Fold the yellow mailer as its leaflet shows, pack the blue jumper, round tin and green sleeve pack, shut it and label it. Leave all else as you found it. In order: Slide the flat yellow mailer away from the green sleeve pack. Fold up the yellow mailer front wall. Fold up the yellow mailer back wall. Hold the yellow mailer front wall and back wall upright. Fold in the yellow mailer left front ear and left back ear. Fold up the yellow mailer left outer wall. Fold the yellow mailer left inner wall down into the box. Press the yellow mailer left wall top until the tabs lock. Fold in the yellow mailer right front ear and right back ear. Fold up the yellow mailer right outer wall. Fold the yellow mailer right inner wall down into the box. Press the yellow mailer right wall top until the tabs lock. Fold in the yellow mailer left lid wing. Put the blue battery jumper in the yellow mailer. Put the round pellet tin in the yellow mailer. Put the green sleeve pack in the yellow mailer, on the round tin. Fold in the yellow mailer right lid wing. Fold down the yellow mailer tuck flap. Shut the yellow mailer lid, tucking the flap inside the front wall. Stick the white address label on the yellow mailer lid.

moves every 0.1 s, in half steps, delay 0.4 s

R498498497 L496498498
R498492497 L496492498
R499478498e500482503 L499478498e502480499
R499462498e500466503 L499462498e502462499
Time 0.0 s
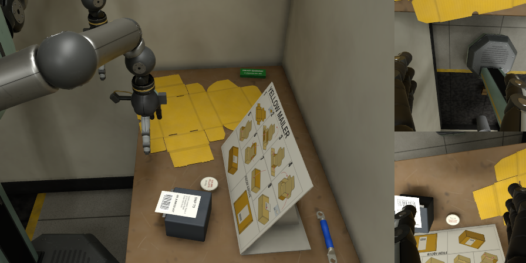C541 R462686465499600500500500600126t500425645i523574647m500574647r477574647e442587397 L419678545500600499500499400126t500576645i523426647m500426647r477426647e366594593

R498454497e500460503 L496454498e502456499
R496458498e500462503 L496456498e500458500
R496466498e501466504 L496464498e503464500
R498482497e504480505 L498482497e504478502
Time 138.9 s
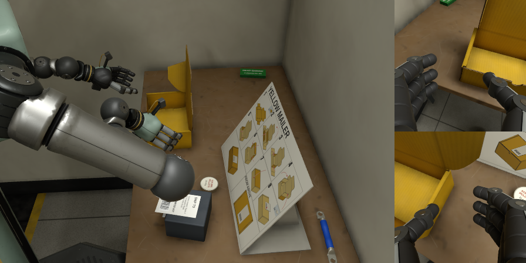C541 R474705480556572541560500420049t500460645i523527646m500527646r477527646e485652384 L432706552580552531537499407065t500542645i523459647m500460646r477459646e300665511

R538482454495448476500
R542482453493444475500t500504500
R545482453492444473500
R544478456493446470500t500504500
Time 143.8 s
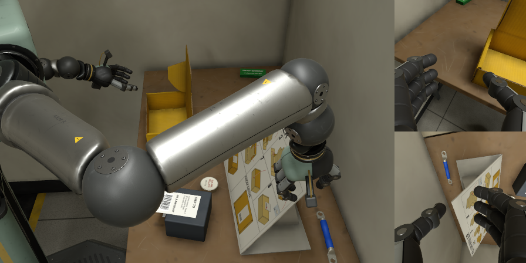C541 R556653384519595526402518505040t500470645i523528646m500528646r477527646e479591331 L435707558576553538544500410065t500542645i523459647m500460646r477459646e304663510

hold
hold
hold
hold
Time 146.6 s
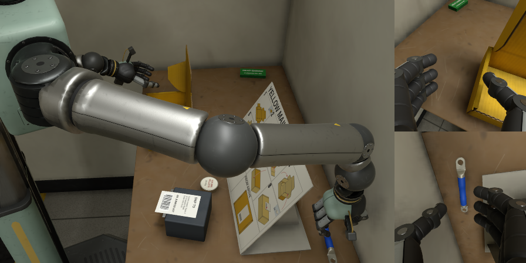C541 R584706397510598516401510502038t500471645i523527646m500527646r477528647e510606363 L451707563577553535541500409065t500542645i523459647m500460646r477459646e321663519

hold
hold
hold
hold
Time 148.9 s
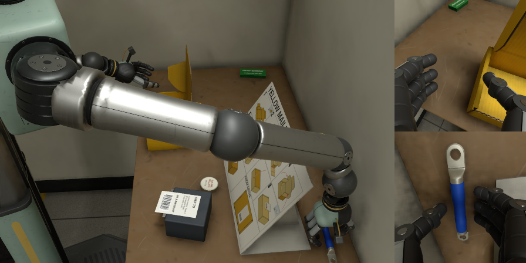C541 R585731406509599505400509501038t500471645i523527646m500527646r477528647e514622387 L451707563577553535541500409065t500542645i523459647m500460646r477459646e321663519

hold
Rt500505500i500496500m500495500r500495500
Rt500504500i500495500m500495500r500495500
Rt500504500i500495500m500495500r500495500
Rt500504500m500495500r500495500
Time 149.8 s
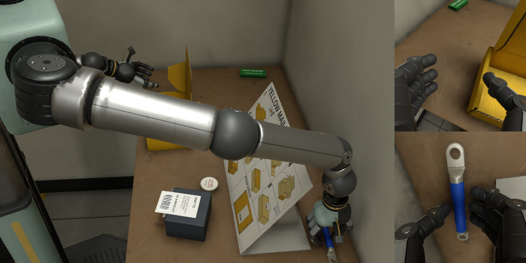C541 R585731406509599505400509500025t500478645i523523646m500520646r477520647e514622387 L451708563577553535541500409065t500542645i523459647m500460646r477459646e321663519

Rt500499500i500496501m500501500r500500499
Ri500496501m500501500r500501500
Ri500496501
Ri500495500
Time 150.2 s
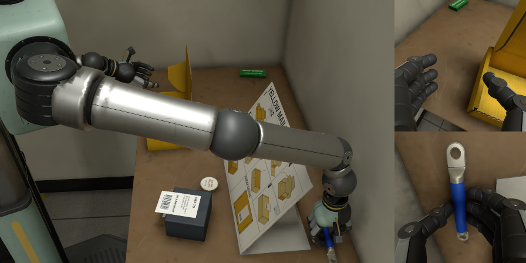C541 R585731407509599505400509500016t500482645i523519646m500515647r477515647e514622387 L451708563577553535541500409065t500542645i523459647m500460646r477459646e321663519

Rt500502499i500499499m500498499r500499499
Rt500507498i500498499m500496499r500497499
Rt500510496i500497498m500495498r500495498
Rt500510497i500496499
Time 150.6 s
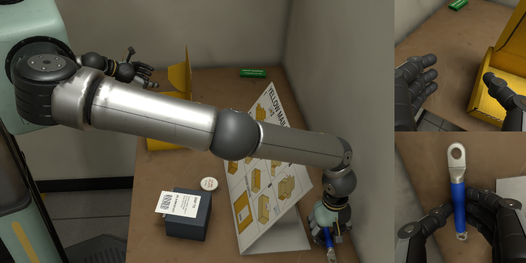C541 R585731406509599505400509500017t500480645i523515647m500515647r477515647e514622387 L451707563577553535541500409065t500542645i523459647m500460646r477459646e321663519

Rm500495499
hold
Rm500495498
hold
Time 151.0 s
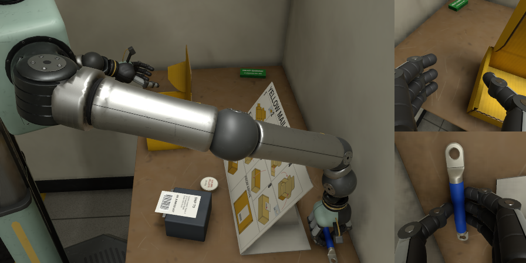C541 R585731406509599505400509500015t500482644i523514646m500514646r477514646e514622387 L451708563577553535541500409065t500542645i523459647m500460646r477459646e321663519

R498494497
R496474495502500499500
R494448492503500498500
R493430485506502498500
R491426479509502498500
R492422473510500497500
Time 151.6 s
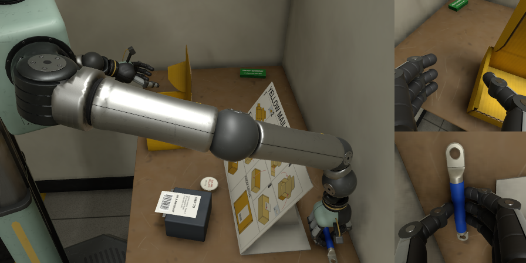C541 R585731406509599505400509500014t500482645i523514647m500514646r477513646e514622386 L451708563577553535541500409065t500542645i523459647m500460646r477459646e321663519

R493420465512500499500
R494418456513500500500
R493416455514498502500
R494416456514498502500
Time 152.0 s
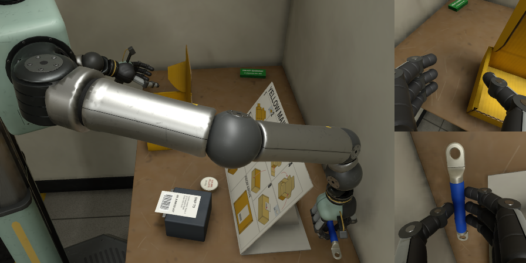C541 R584716402511599510401511502014t500483645i523514647m500514646r477513646e513612374 L451707563577553535541500409065t500542645i523459647m500460646r477459646e320663519

R494414459511500502500e482462463
R491412462508500501500e481462469
R489410468507500500500e480464470
R487410473
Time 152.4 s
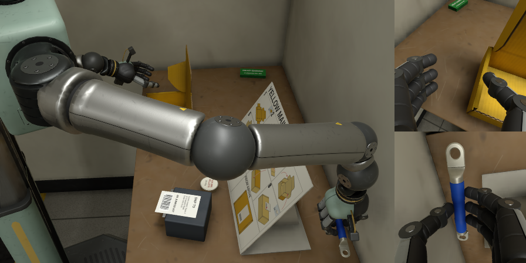C541 R584698393511597520401511502014t500483645i523514647m500514646r477513646e508604359 L451707563577553535541500409065t500542645i523459647m500460646r477459646e321663519

R483410475503502498500
R470416480502502496500
R455422484498500494500
R442428489497502492500
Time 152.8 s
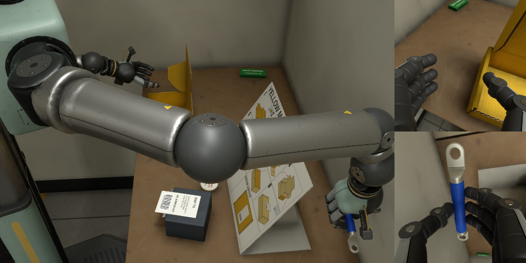C541 R583679385511596526401511503014t500483645i523514647m500514646r477513646e503596351 L451707563577553535541500409065t500542645i523459647m500460646r477459646e321663519

R437436493496502491500
R458462497
R484486502499500498500
R500498503
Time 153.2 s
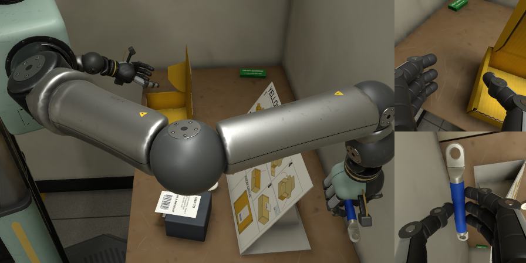C541 R576662380515595526401515504014t500483645i523514647m500514646r477513646e496591342 L452707563577553535541500409065t500542645i523459647m500460646r477459646e321663519

hold
hold
hold
R493494500
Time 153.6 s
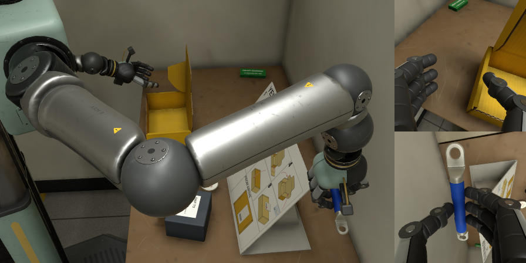C541 R569655380519595524402519505014t500483645i523514647m500514646r477514646e488591334 L451707563577553535541500409065t500542645i523459647m500460646r477459646e321663519

R493494500
hold
hold
hold
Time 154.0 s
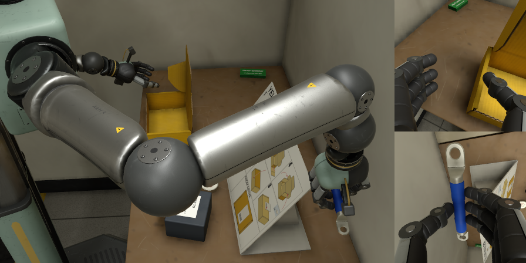C541 R569655379519595524402518505014t500483645i523514647m500514646r477514646e488591334 L451707563577553535541500409065t500542645i523459647m500460646r477459646e321663519

Le508518471
Le517530439
R496496501 Le525532428
L498498501e531530431
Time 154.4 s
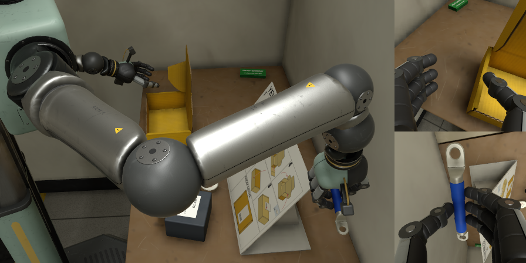C541 R569655379519595524402518505014t500483645i523514647m500514646r477514646e488591334 L452707563577553535541500409065t500542645i523459647m500460646r477459646e321663519

Le536530432
L497500502e539526432
Le544524436
L497500502e548524438
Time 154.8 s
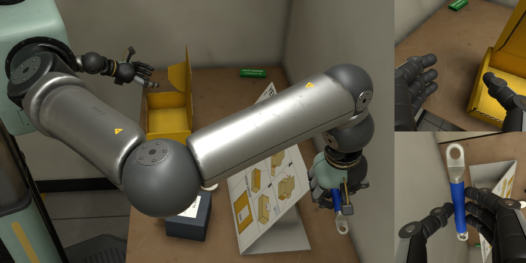C541 R568655379519595524402518505014t500483645i523514647m500514646r477514646e488592334 L451707563577553535541500409065t500542645i523459647m500460646r477459646e324667509

Le551522441
Le537514459
hold
hold
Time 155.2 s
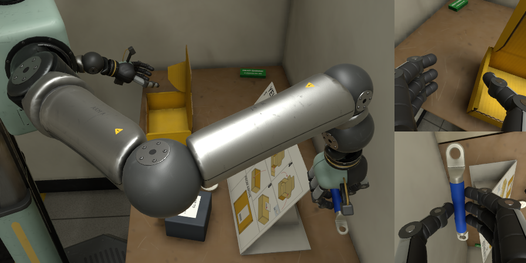C541 R568655380519595524402518505014t500483645i523514647m500514646r477514646e488592334 L452707563577553535541500409065t500542645i523459647m500460646r477459646e333673494

hold
B500503498
B500512491
B500524482
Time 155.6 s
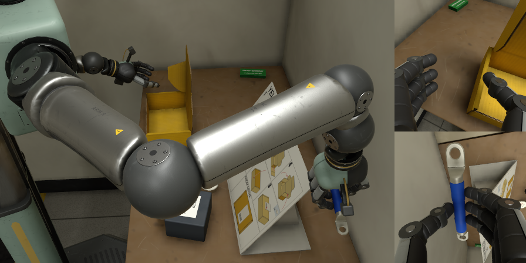C541 R569655379519595524402518505014t500483645i523514647m500514646r477514646e488592334 L452707563577553535541500409065t500542645i523459647m500460646r477459646e340676486

L493500508500500500500 B500535473
B500545466
Rt500508497i500495498 B500553461
L498500501 B501559456
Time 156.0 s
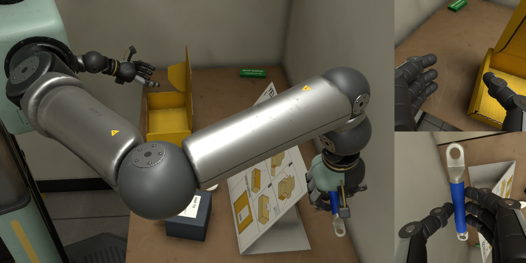C541 R566656378519595524402518507014t500483645i523514647m500514646r477513646e486591334 L453707564578553533539500408065t500542645i523459647m500460646r477459646e340676488

B501563452
L500500500 B501563452
B501563452
B502560454
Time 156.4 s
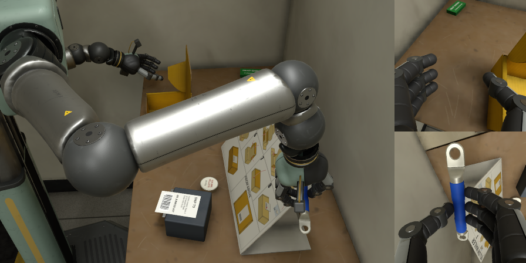C541 R549655380522595521403518517014t500483645i523514646m500514646r477514646e467591343 L456707577581553525529500404065t500542645i523459647m500460646r477459646e337676511

B501556457
B501549463
B500540470
B500530477
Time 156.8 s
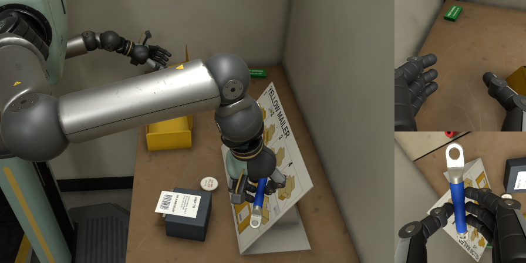C541 R528655383525595518407518531014t500483645i523514646m500514646r477514646e441591358 L465707591584553512515500401065t500542645i523459647m500460646r477459646e337676543

B500518486
B500507494
hold
hold
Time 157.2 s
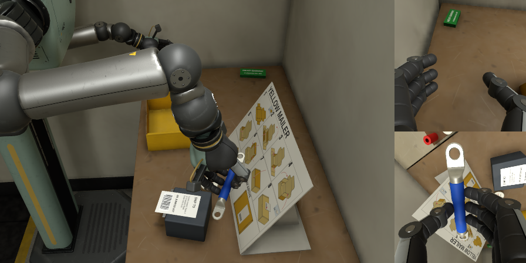C541 R513655388526595515411518541014t500483645i523514646m500514646r477514646e423592374 L473708602584553503504500400065t500542645i523459647m500460646r477459646e341676569

hold
hold
hold
hold
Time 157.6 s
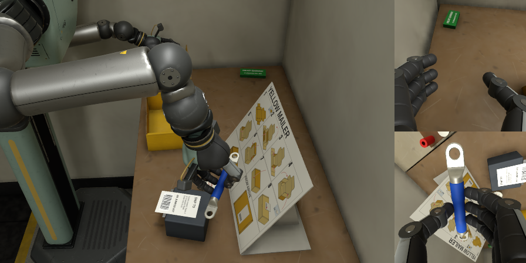C541 R511655388527595515411518543014t500483645i523514646m500514646r477514646e418592377 L474707602584553502502500400065t500542645i523459647m500460646r477459646e342676575

hold
hold
R470516536498492501500
R442532572497482502500
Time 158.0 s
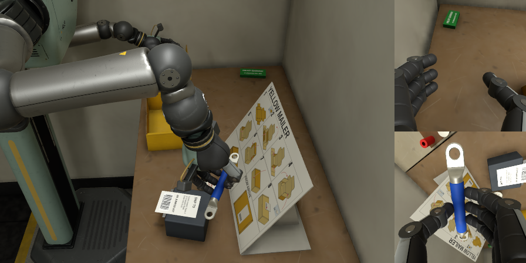C541 R511655388527595515411518543014t500483645i523514646m500514646r477514646e418592377 L474708603585553502502500400065t500542645i523459647m500460646r477459646e342676575

R432538585494480502500
R432538585494480502500
R433540584495480504500
R436540581498480504500
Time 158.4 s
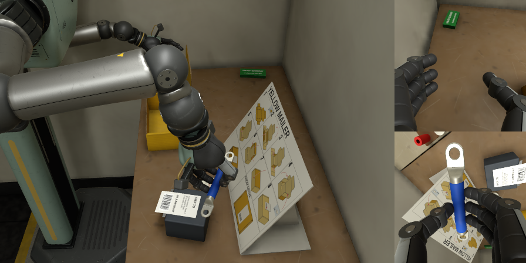C541 R506658393525596515409518539014t500483645i523514646m500514646r477514646e417593376 L475708602584553502502500400065t500542645i523459647m500460646r477459646e342676575

R438540583498480504500
R442538585497480502500
R446538587495482504500
R449538592495484504500
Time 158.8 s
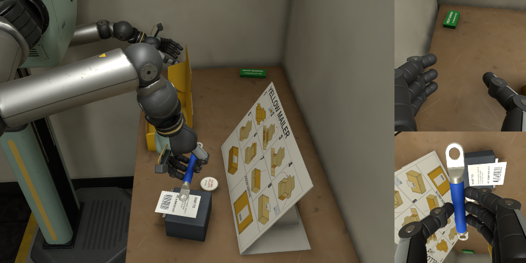C541 R492667411521597514404517523014t500483645i523514646m500514646r477514646e409597374 L474707603585553502502500400065t500542645i523459647m500460646r477459646e342676575

R455536592497484502500e545490513
R460534593497486502500e560484519
R464534598497488502500e581484531
R470532599497488502500e594488541
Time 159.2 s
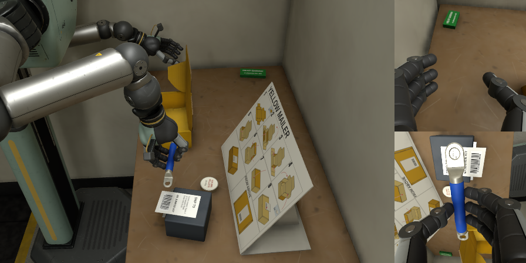C541 R479677430516598514402515509014t500483645i523514646m500514646r477514646e410599374 L474707602585553502502500400065t500542645i523459647m500460646r477459646e342676575

R473532603497490502500
R479532604497492502500
R485530605497492502500
R487532608498492501500e610504602
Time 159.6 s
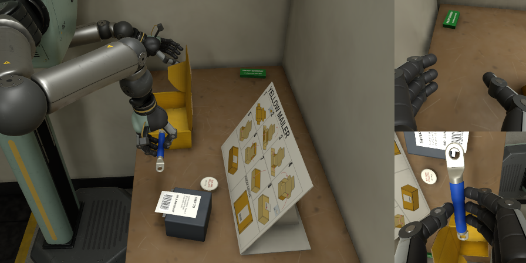C541 R471685451513598513401514499014t500483645i523514646m500514646r477514646e424596379 L474707602585553502502500400065t500542645i523459647m500460646r477459646e342677575

R489530607498494501500
R487530605496494501500
R487530608496492501500
R487530608498492501500
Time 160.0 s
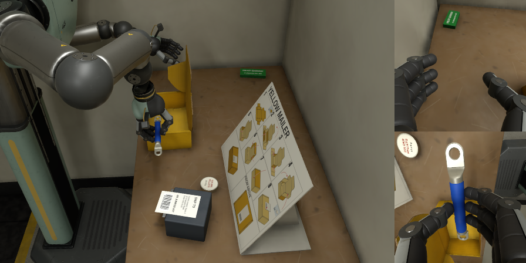C541 R466693474511599510401511492014t500483645i523514646m500514646r477514646e449596395 L474708603584553502502500400065t500542645i523459647m500460646r477459646e342676575

R489530607498494501500
R488528600497494500500e532526621
R492516562e517510575
R495504519500498500500
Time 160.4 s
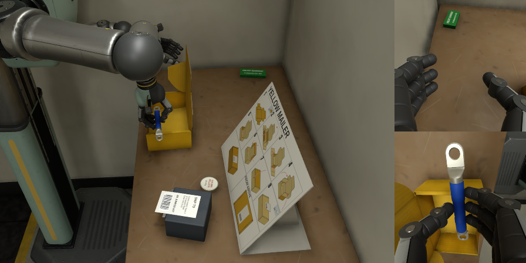C541 R464700497509599508401510486014t500483645i523514646m500514646r477514646e469599422 L474708603584553502502500400065t500542645i523459647m500460646r477459646e342676574

hold
hold
hold
hold
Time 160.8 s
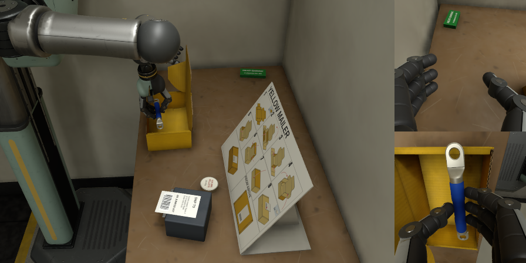C541 R462706515508599507402509483014t500483645i523514646m500514646r477514646e477604445 L474708603584553502502500400065t500542645i523459647m500460646r477459646e342676574

R500498500
R502500496
hold
hold
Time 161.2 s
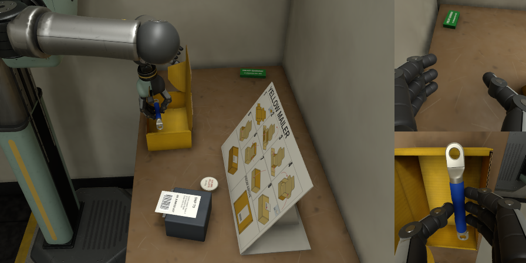C541 R462706514508599507402509483014t500483645i523514646m500514646r477514646e476604445 L474708603585553502502500400065t500542645i523459647m500460646r477459646e342676575

hold
hold
R511506524499504506500
R522516546497506510500
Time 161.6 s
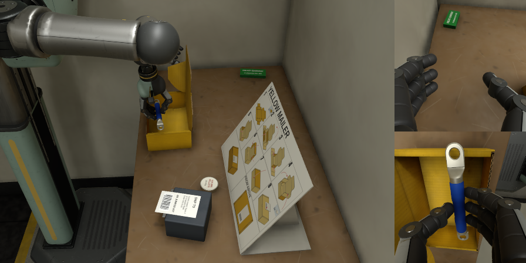C541 R462706514508599507402509483014t500483645i523514646m500514646r477514646e476604445 L474708603585553502502500400065t500542645i523459647m500460646r477459646e342676575

R522526546499504508500
R517536535500504507500
R510548520
R504556509
R500556503
